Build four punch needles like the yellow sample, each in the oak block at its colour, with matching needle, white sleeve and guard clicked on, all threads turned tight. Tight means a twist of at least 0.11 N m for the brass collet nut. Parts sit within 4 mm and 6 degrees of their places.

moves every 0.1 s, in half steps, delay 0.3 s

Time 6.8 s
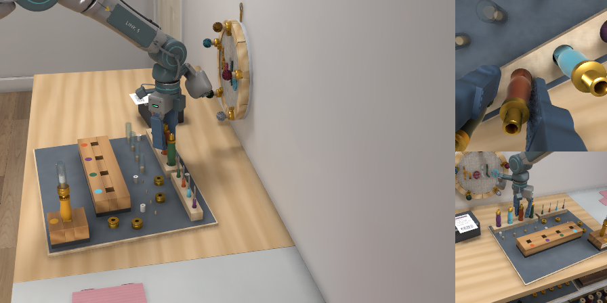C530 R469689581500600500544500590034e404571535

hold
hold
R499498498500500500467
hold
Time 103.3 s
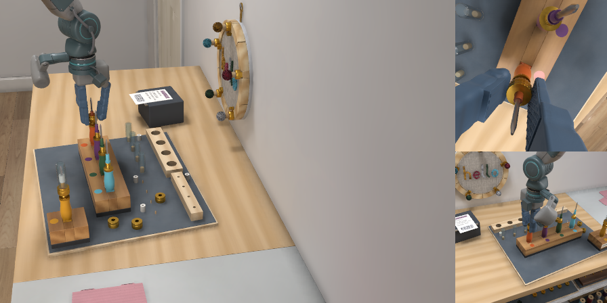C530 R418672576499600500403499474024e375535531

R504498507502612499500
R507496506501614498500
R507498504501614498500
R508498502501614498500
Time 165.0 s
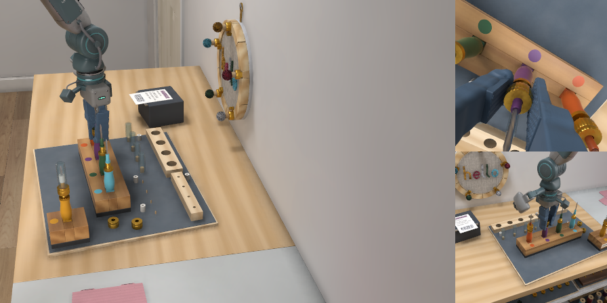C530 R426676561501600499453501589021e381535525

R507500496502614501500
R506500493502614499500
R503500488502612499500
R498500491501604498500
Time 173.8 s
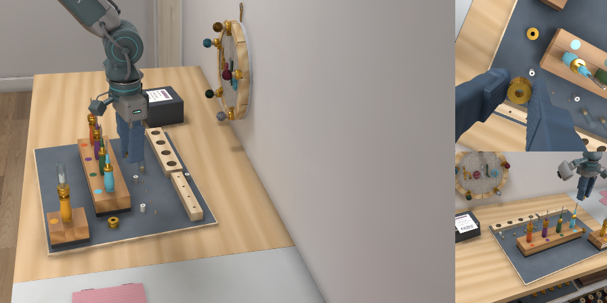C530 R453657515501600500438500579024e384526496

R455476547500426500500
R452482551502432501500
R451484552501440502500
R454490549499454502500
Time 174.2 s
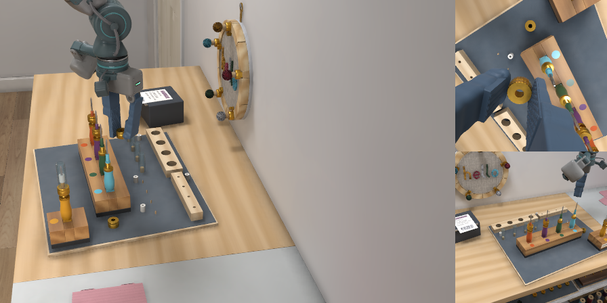C530 R446650523500600500408500539024e378522498

R458498544500466500500
R465508534502478501500
R474514524502488501500
R486516513
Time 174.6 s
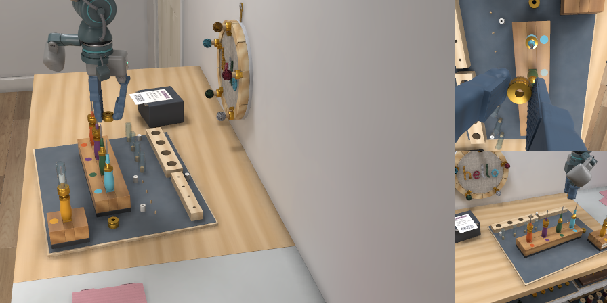C530 R436648535500600500400500495024e372520502

R493512504500498500500
hold
R499498498
hold
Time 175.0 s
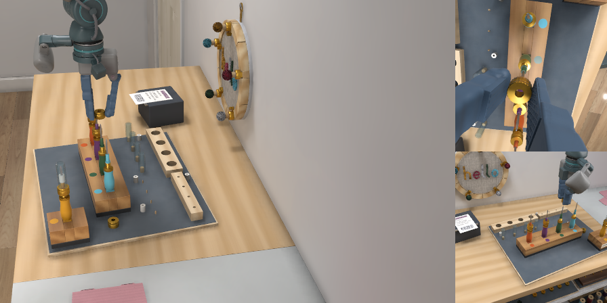C530 R431651541500600500401500483024e371520505

R499498498
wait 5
R499496496
hold
hold
hold
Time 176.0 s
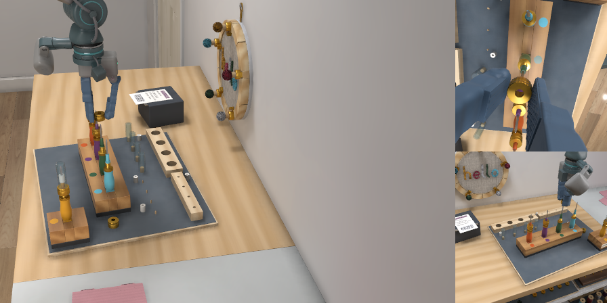C530 R430652541500600500401500483024e372521506

R496502499502500501500
R496508499504500501500
R499518498
R499528498
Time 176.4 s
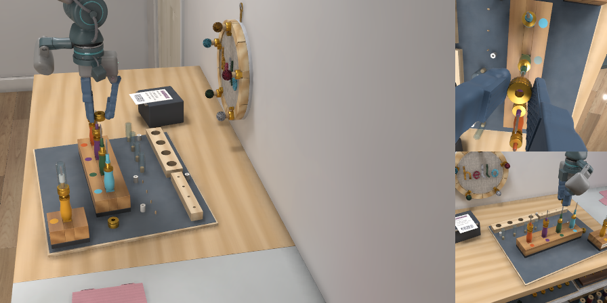C530 R430652541499600500401499483024e372521506

R498536499
R498540499
R499538498
R499532498
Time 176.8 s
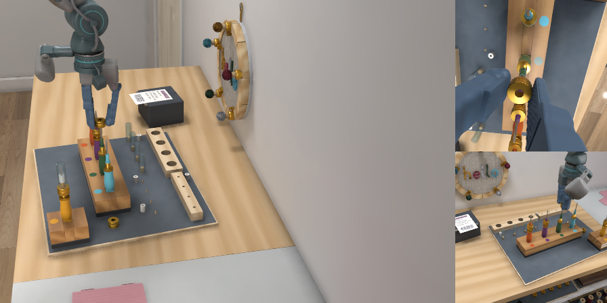C530 R430657541499600501401499483024e374522507

R497524497
R499520498
R499518498
R499518498
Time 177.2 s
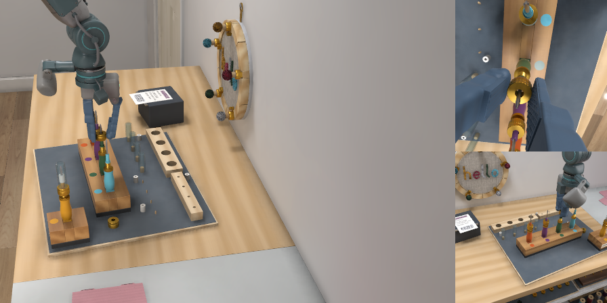C530 R430666541499600501401499483024e379527510

R499512498
R499506498
R497504497
hold
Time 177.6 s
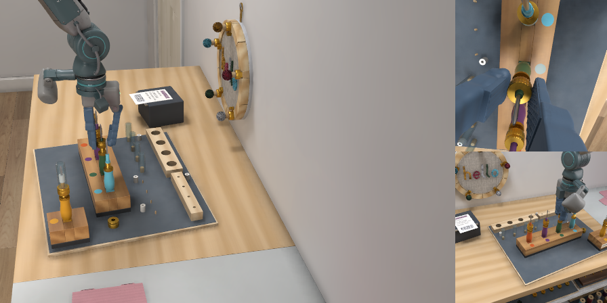C530 R431670541499600501401499483024e382529511

hold
R498504499500520500500
R497504503500542500500
R496504505499572502500
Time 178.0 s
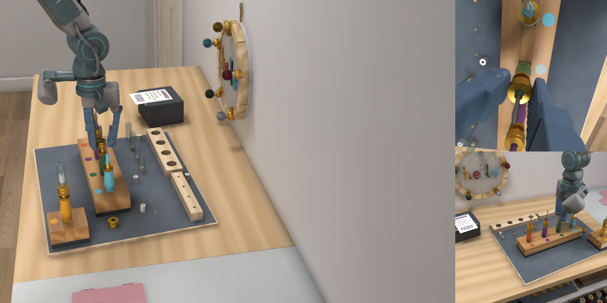C530 R431670541500600502401500483024e382529511

R500500508499598502500
R502500507498610499500
R505500506498612499500
R505500504500614500500
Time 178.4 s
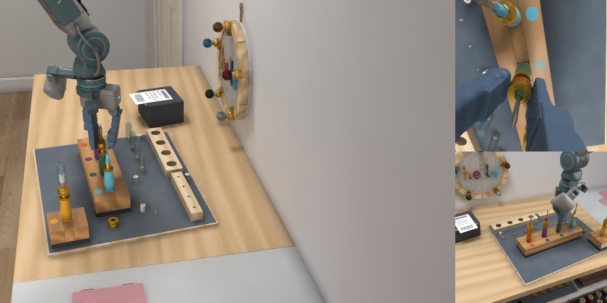C530 R431671542500600501406499533024e382529512

R508500502500614500500
R508500500500614500500
R509500498500614500500
R509500496501614498500
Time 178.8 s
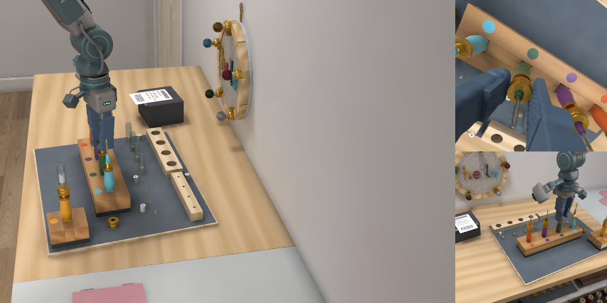C530 R432671544500600500461500592024e383530514

R508500494500614500500
R509500492500616500500
R507500490500616500500
R506500487500614500500
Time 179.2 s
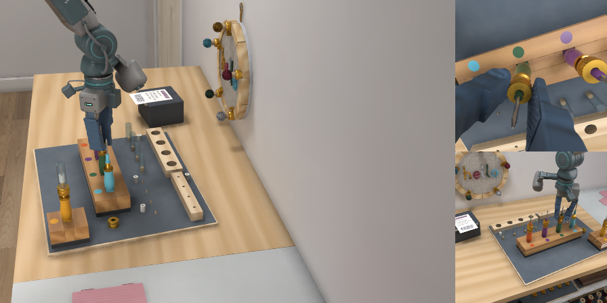C530 R434671544500600500534500594024e383531514

R504500487498614499500
R500500485498614499500
R498500485500614500500
R496500486500610500500
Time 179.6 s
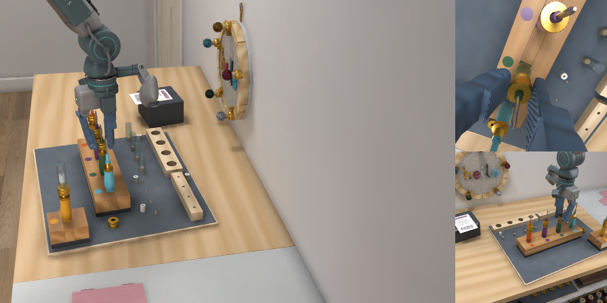C530 R436671542500600500597500526024e385531513

R495500488500604500500
R495500490500580500500
R494500492500552500500
R497500495500526500500
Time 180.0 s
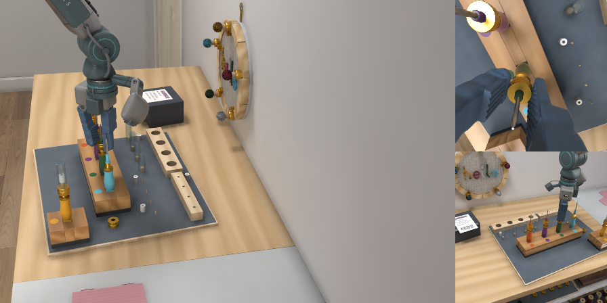C530 R436671540500600500585500448024e385531511

hold
hold
R497500497500500500510
hold
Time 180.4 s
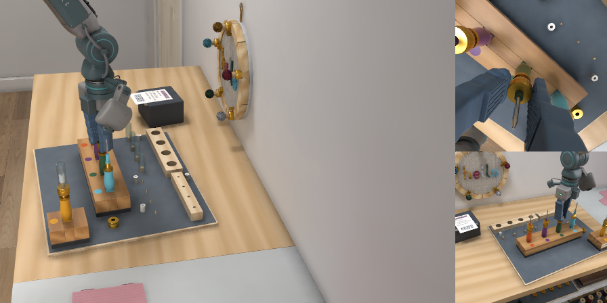C530 R436671539500600500570500429024e384530511

hold
hold
R501498498498496499500
R503496497498480499500
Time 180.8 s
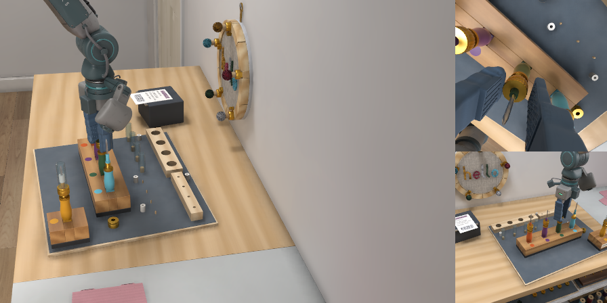C530 R436671539499600500570501429034e385531511

R507496498500460500500
R508498502500428500500
R504500507500402500500
R500500513500390500500
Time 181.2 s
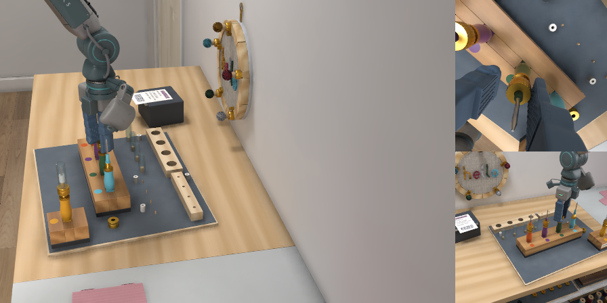C530 R437671539500600499580500440034e385531511

R498500514500388500500
R494500513502388501500
R493498510502388501500
R491496510501386498500
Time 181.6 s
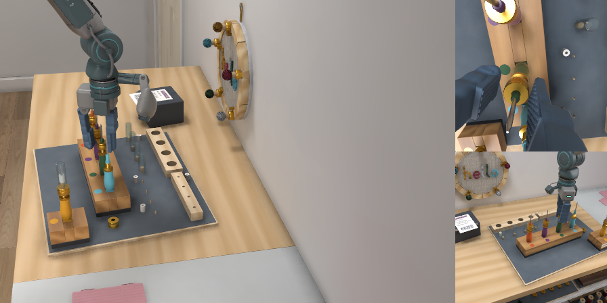C530 R437671542499600499600501503034e386532512

R487496509501386498500
R484498506500388500500
R485498502502388501500
R485498500502386501500
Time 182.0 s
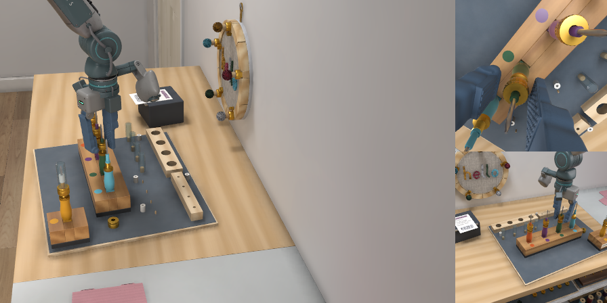C530 R436672545500600499555500584034e384532514

R484496497500386500500
R483498495500388500500
R484498491499388502500
R487498486499388502500
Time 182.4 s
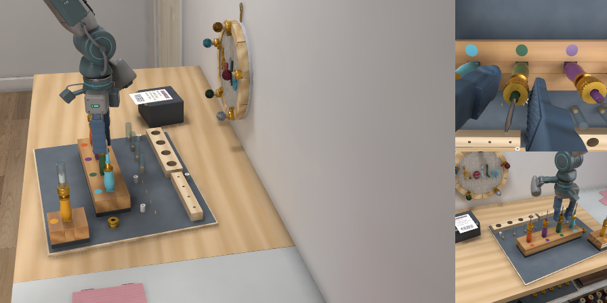C530 R433672545500600500474500596034e383531514

R490496485500386500500
R492496483500386500500
R494496484500388500500
R499498483500388500500
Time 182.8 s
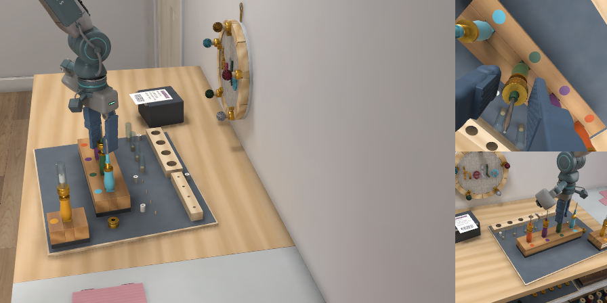C530 R430672543500600500410500544034e382530513

R501498482500386500500
R505498483498386499500
R506498485498388499500
R509498490500388500500
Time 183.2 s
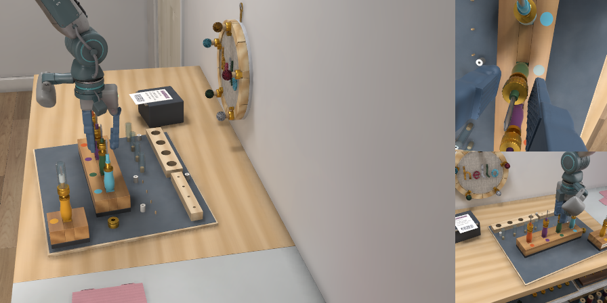C530 R430672540500600501404500472034e382529512

R511498491500388500500
R512498493498390499500
R513498498498396499500
R510496503500422500500
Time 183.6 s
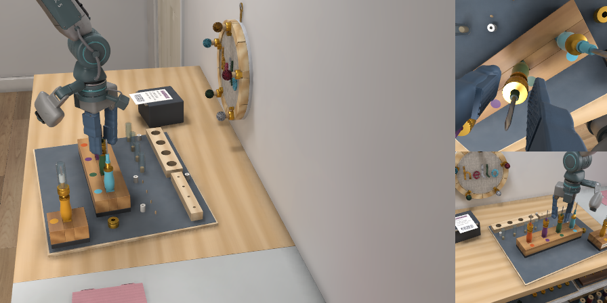C530 R432672538499600500467500406034e383530510

R503496503501450498500
R499498502501476498500
R498498499500492500500
hold
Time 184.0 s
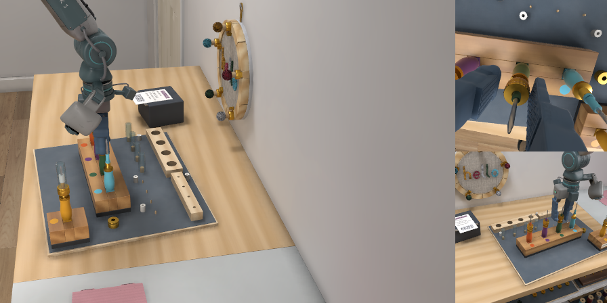C530 R434672538499600500526500403034e384530511

hold
R499496498500502500467
hold
hold
hold
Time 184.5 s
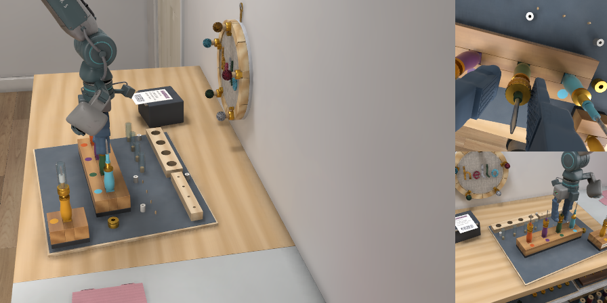C530 R434672538499600500529500404034e385531511

hold
hold
R496498499501502498500
R494498498501518498500
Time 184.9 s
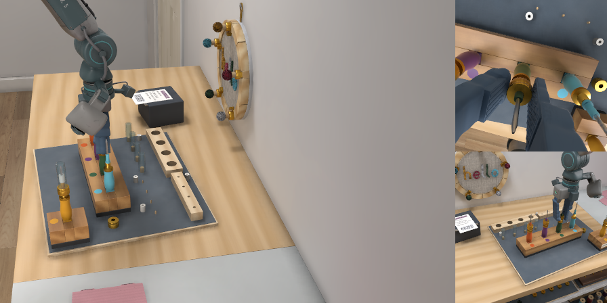C530 R435672538499600499529500404024e385531511

R494498498502540501500
R492498498502572501500
R488498499502598501500
R487498502500608500500
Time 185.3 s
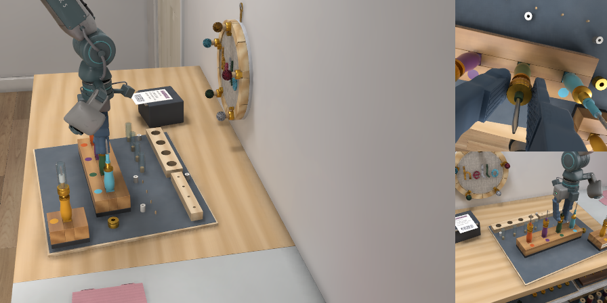C530 R434672538500600499520499402024e384530511

R488498505500612500500
R490498507502614501500
R491498508502614499500
R493498508502612499500
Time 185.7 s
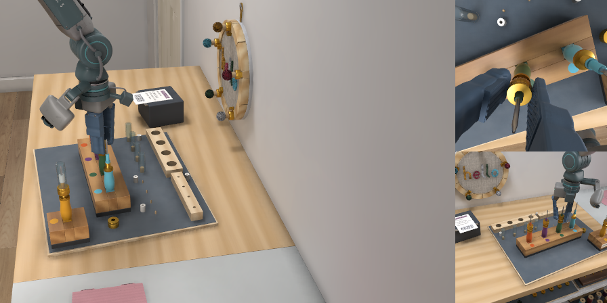C530 R432672539500600499450499413024e383530511

R495498509502612501500
R499498510502614501500
R501498511500614500500
R504498509501614498500
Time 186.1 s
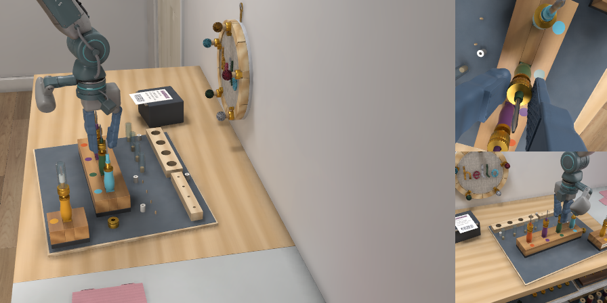C530 R430672541500600500402500480024e382530512

R504498507501612498500
R507498504501612498500
R508498502501614498500
R508498500501614498500
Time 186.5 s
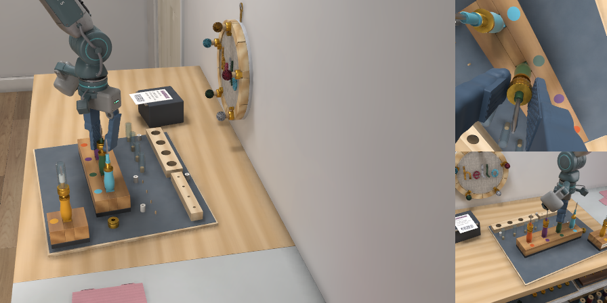C530 R431672543499600500421500561024e383530514

R509498498501612498500
R509498496500612500500
R510498493500614500500
R509498490500614500500
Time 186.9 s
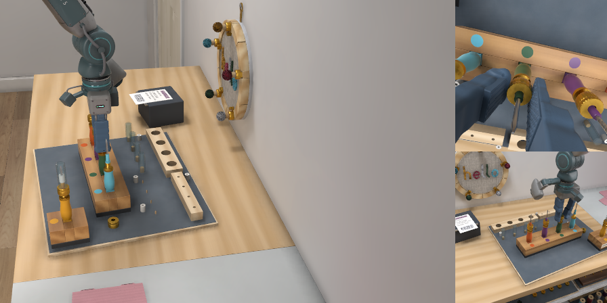C530 R433672544500600500483500599024e383531514

R505498489498614499500
R503498488498612499500
R501498488498612499500
R500498487500614500500
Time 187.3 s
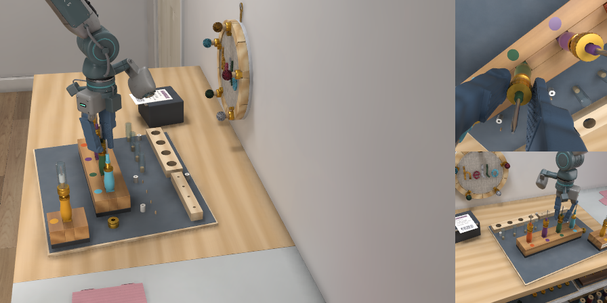C530 R436672543500600501571500571024e385532513

R498498487500614500500
R496498486499610502500
R493498488499602502500
R495498490500578500500
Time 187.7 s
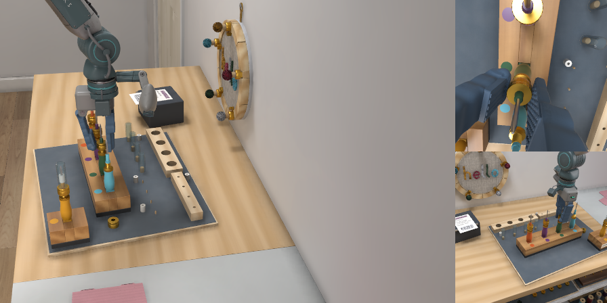C530 R436672541500600500600500494024e385531512

R493498494500550500500
R497498497500524500500
R499498498500508500500
R499498498
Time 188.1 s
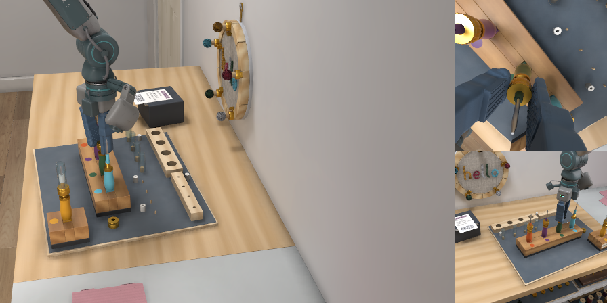C530 R436672539500600500575500434024e385531511

hold
R499498498500500500510
hold
hold
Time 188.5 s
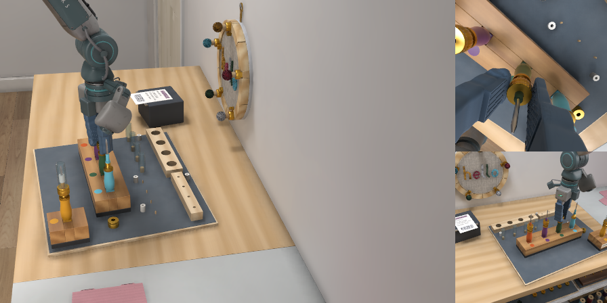C530 R435672539500600500570500429024e385531511

hold
R499498498500496500500
R502498499500480500500
R507496498500460500500
R508496502500430500500
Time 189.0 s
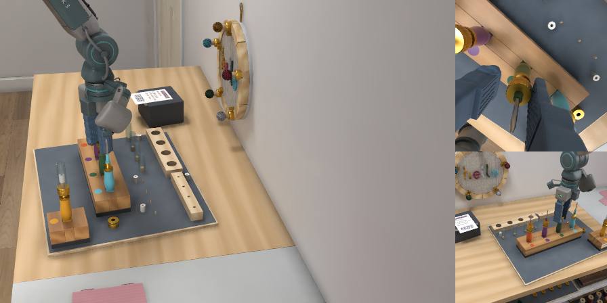C530 R436672539500600500570500429034e385531511

R504498509500404500500
R500498515500390500500
R500496515501386498500
R497496512501386498500
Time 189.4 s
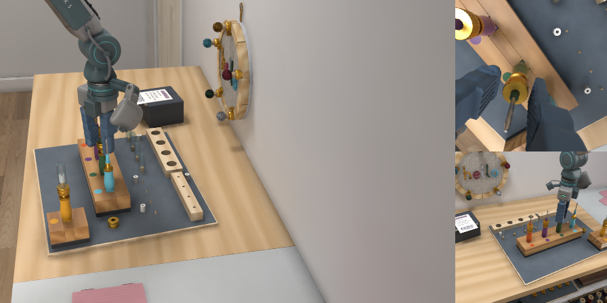C530 R437672540499600500592500462034e386532512

R493498510500388500500
R488498511500388500500
R487498509502386501500
R486496506502386501500
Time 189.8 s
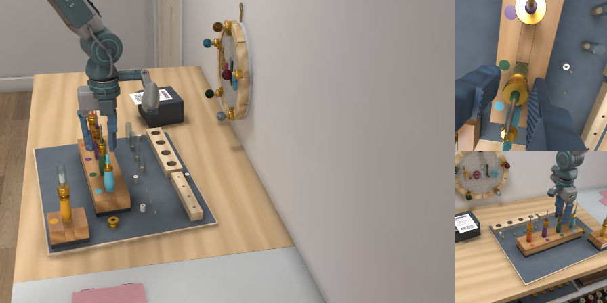C530 R437672543500600499590500544034e385532514

R485496502500388500500
R484496499500388500500
R482498497500386500500
R483498493500386500500
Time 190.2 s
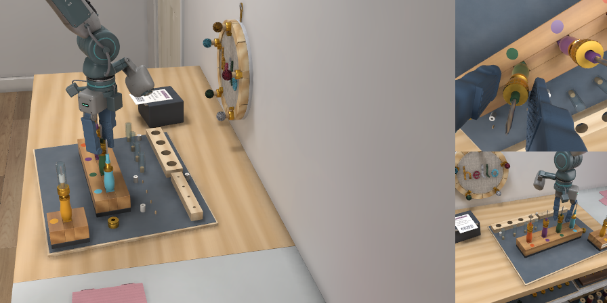C530 R435672545500600500536500593034e384532514

R484498489500388500500
R487496488500388500500
R489498486499388502500
R494498486499386502500
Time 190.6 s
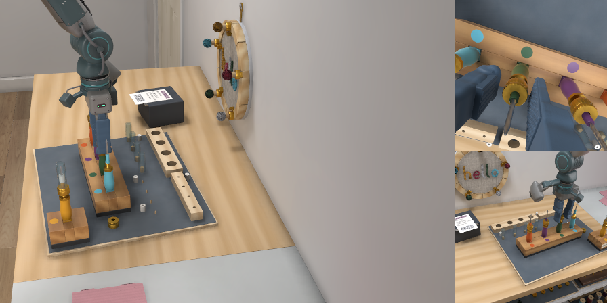C530 R431672545500600500445500583034e382530514

R497498482500386500500
R499496481500388500500
R499496481500388500500
R504498485500386500500
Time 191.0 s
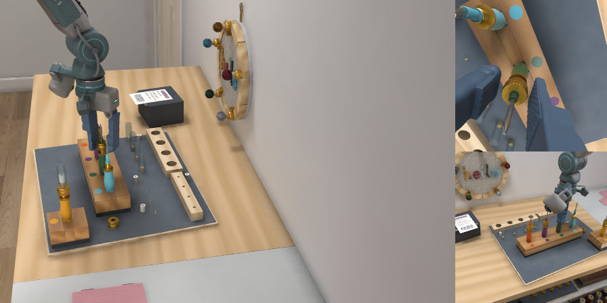C530 R430672542500600500403500524034e382530513

R508498486498386499500
R510498488498386499500
R511498491500388500500
R512498493500390500500
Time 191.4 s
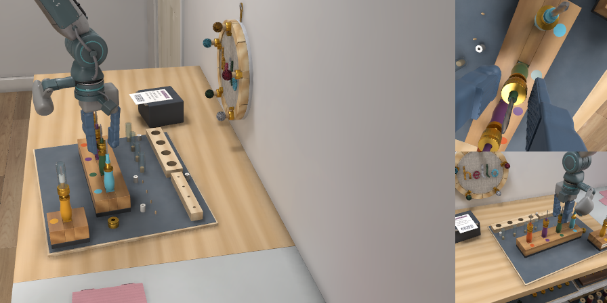C530 R430672539500600501424500435034e383529511

R511498497501398498500
R508496502501422498500
R505496504498450499500
R501498502498476499500
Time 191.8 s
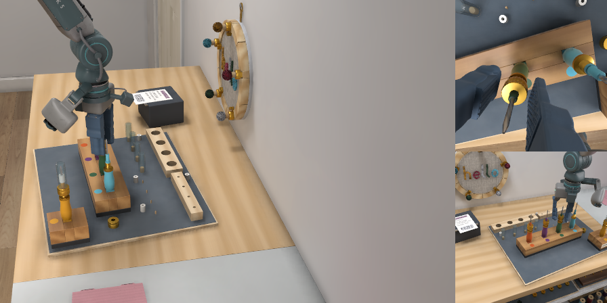C530 R433672537499600500487500401034e384530510

hold
hold
hold
R499496498500500500467
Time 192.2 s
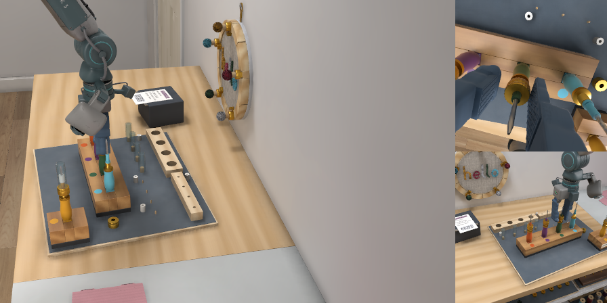C530 R434672538499600499529500404034e385531511

hold
hold
hold
hold
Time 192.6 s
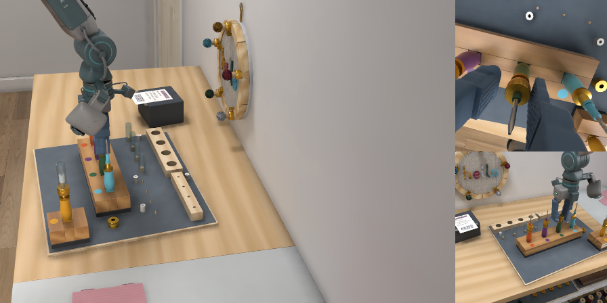C530 R434672538499600499529500404034e385531511

hold
R496498499502510499500
R494498498502528499500
R492498498500556500500
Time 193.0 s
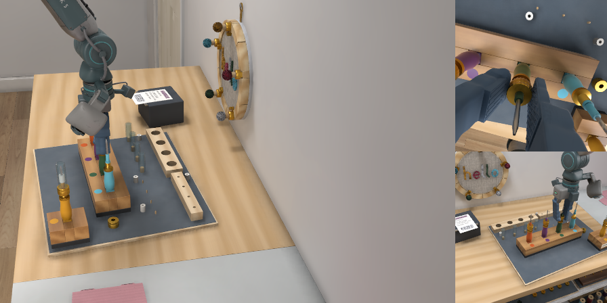C530 R434672538499600499529500404024e385531511

R490498499500586500500
R487498500502604501500
R487498502502610501500
R490498505502612501500
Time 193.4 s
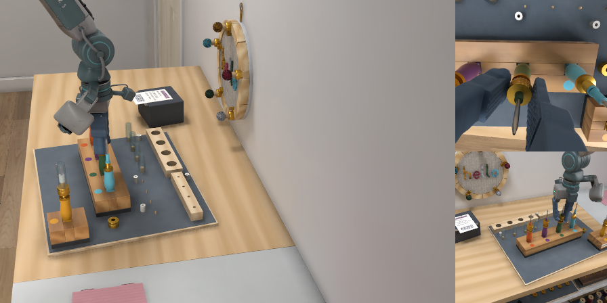C530 R433672538500600499489499401024e384530511

R490498507502614501500
R491498508502614501500
R495498509500614500500
R497498510500614500500
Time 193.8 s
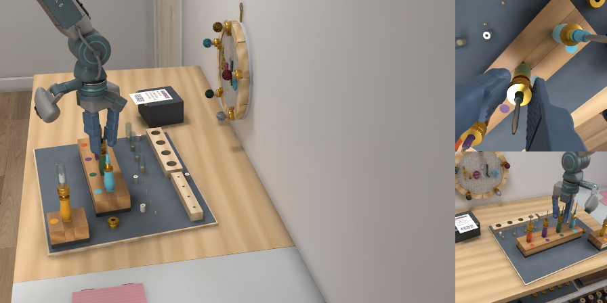C530 R431672540499600500419499442024e383530512

R499498510501612498500
R502498509502612499500
R504498507502614499500
R507498506501614498500
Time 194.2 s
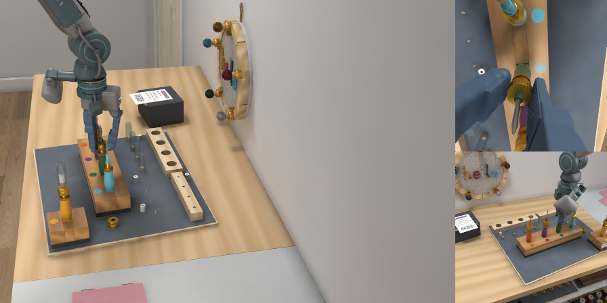C530 R430672542499600499403499522024e383530513

R507498504501612498500
R508498502501612498500
R508498500500614500500
R509498496500614500500
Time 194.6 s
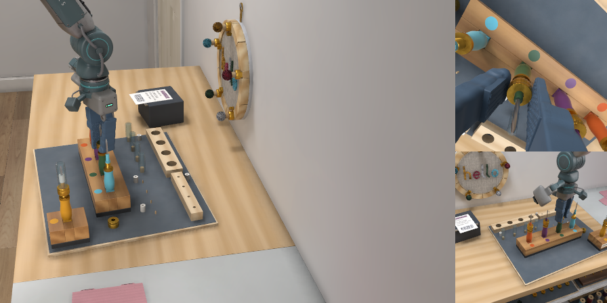C530 R432672544499600500444500583024e383531514

R510498495500614500500
R509498492500614500500
R507498492498612499500
R505498489498612499500
